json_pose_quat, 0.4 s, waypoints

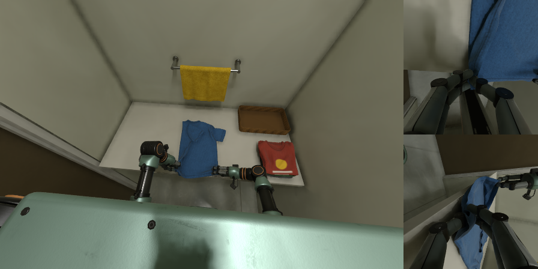R 364 -44 38, 12 89 -44, 6 44 90, 0, tips 0 -6 146, 12 1 146, -12 6 148. L 360 177 64, 3 -23 -97, 12 -97 23, 0, tips 0 6 145, 12 -4 146, -12 -5 147. Base. Head 5 57. Camera 122 6 790, 54 5 -84, 9 -100 0
{"right": {"position": [0.364, -0.044, 0.038], "rotation": [0.036, 0.059, 0.847, 0.527], "gripper": 0.000, "thumb": [0.000, -0.006, 0.146], "index": [0.012, 0.001, 0.146], "middle": [-0.012, 0.006, 0.148]}, "left": {"position": [0.360, 0.177, 0.064], "rotation": [0.115, 0.992, 0.061, 0.007], "gripper": 0.000, "thumb": [0.000, 0.006, 0.145], "index": [0.012, -0.004, 0.146], "middle": [-0.012, -0.005, 0.147]}, "base": [0.000, 0.000, 0.000], "head": [0.087, 0.995]}

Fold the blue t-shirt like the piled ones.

{"right": {"thumb": [0.000, 0.025, 0.126], "index": [0.012, -0.021, 0.133], "middle": [-0.012, -0.021, 0.133]}, "left": {"position": [0.360, 0.148, 0.061], "rotation": [0.165, 0.984, 0.060, 0.011], "thumb": [0.000, -0.022, 0.126], "index": [0.012, 0.019, 0.133], "middle": [-0.012, 0.019, 0.133]}}
